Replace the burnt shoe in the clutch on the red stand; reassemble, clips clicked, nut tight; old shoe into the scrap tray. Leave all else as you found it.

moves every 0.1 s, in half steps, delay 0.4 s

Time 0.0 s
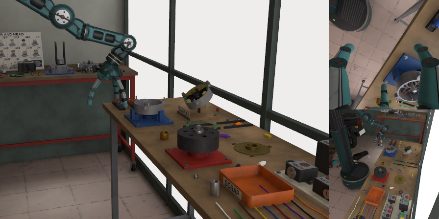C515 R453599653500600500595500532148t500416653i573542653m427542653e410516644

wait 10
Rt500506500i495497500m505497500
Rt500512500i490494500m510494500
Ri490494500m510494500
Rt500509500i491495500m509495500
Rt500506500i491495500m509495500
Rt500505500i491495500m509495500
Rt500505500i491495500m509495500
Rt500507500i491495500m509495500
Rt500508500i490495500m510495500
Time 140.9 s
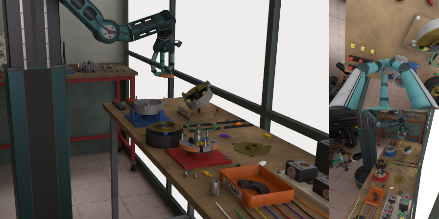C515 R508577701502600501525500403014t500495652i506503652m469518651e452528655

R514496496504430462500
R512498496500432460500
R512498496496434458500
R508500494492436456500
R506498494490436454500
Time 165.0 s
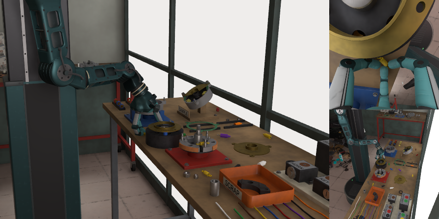C515 R489620608500600500400500498010t500484637i516509637m496503637e424554562

Rt500505500
Rt500506499
Rt500502498i498499499m503498498
Rt500503497i496497498m505497496
Rt500502497i497498498m504497497
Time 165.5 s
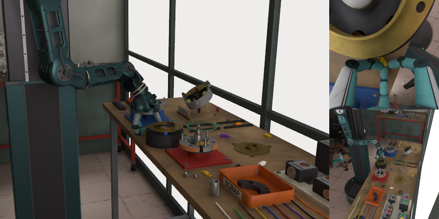C515 R489620608500600500400500498007t500490637i517510637m495503637e424554562

Ri497498499m504497497
Ri497498498
Rt500504498i496498498m505497497
R500498500
R500490500
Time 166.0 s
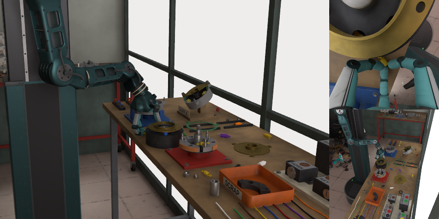C515 R489620608500600500400500498006t500491637i517510636m496503637e424554562

R500480500t500504497m505497496
R500468500
R500454500
R500428500i495497497
R500404498500502500500
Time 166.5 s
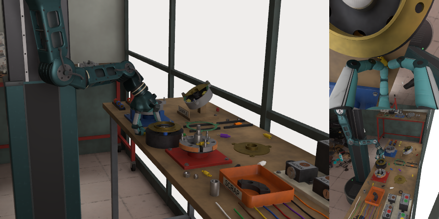C515 R489618608500600500400500498005t500491637i516509636m496502637e423554562

R506392492500506500500t500505497m506497496
R514398482500514500500m506496495
R536430456500536500500
R556466428500556502500
R568492412498568502500
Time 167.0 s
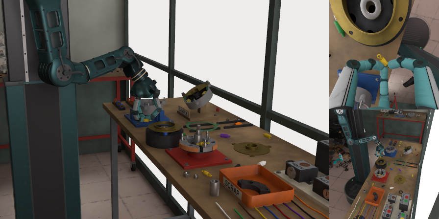C515 R489601607501600500400501499005t500491637i516509636m496502637e424554562

R572500408498570500500
R572502408498570500500
R570500408498570500500
R570500410498570500500
R570500410498570498500
